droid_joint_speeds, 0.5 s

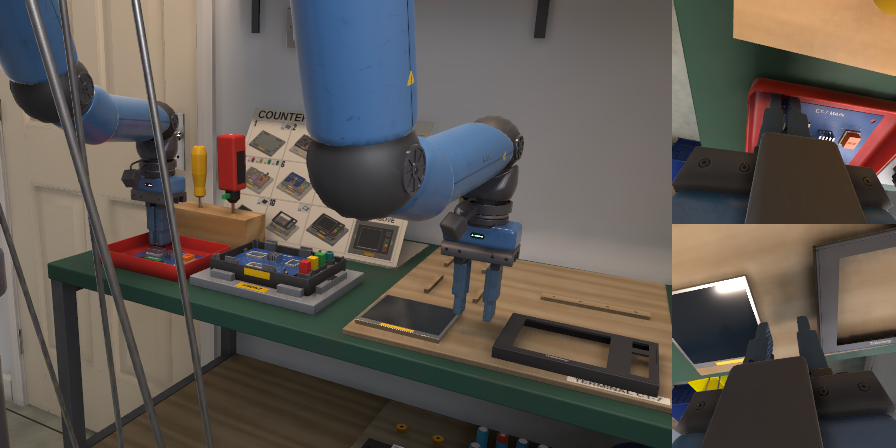R joints 6 7 88 0 -95 -6, 477 -258 49, 0 0 -100, 0 -100 0, 30. L joints 19 23 61 0 -84 -18, 545 374 26, 0 0 -100, 2 -100 0, 8. Torso joints 823. Base. Camera -306 -431 357, 87 43 -25, 46 -89 4

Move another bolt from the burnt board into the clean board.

[0.00, 0.00, 0.00, 0.00, 0.00, 0.00, 0.68, -0.01, -0.04, 0.22, 0.00, -0.17, 0.01, 1.00, 0.000, 0.000, 0.000, 0.000]
